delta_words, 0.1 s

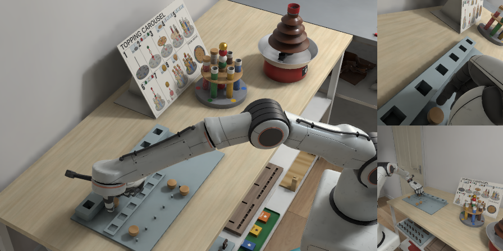R -217 1256 1105, -15 99 5, 27 -1 96, 23, tips 21 36 176, 22 99 178, 9 62 106, -14 57 94, -30 56 84. Base. Camera 1290, 0 66 76, 100 0 0

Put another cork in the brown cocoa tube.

R close 4t500504501i500495500m500500500r500500500l500500500 B500500500
